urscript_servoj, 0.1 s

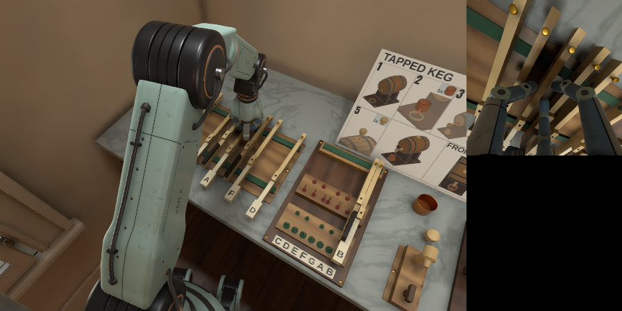R joints 10 32 92 3 46 100, 508 -94 28, -1 0 -100, -38 -93 0, 27, tips 0 -21 146, 18 11 147, -18 10 147. Torso joints 207. Base. Camera -52 -169 743, 54 12 -84, 17 -98 -2
servoj([0.1783, 0.5584, 1.6037, 0.0481, 0.8105, 1.7476])
rq_move(207)
set_thumb([0.000, -0.021, 0.146])
set_index([0.018, 0.011, 0.147])
set_middle([-0.018, 0.010, 0.147])
set_torso([0.207])
set_base([0.000, 0.000, 0.0000])

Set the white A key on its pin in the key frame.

servoj([0.1780, 0.5681, 1.6062, 0.0486, 0.7971, 1.7471])
set_thumb([0.000, -0.021, 0.147])
set_index([0.019, 0.011, 0.147])
set_middle([-0.019, 0.011, 0.147])
set_base([0.000, 0.000, 0.0001])
